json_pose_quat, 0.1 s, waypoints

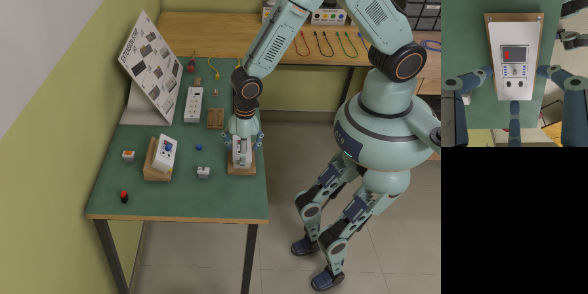R 434 -35 857, -1 0 -100, -62 78 1, 77, tips 0 -47 147, 41 23 147, -39 23 146. Base. Camera 797 735 1628, -26 -70 -66, -94 34 2
{"arm": {"position": [0.434, -0.035, 0.857], "rotation": [0.006, 0.329, -0.944, -0.002], "gripper": 0.077, "thumb": [0.000, -0.047, 0.147], "index": [0.041, 0.023, 0.147], "middle": [-0.039, 0.023, 0.146]}, "base": [0.000, 0.000, 0.000]}

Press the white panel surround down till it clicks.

{"arm": {"gripper": 0.083, "thumb": [0.000, -0.051, 0.147], "index": [0.043, 0.025, 0.147], "middle": [-0.043, 0.025, 0.146]}}
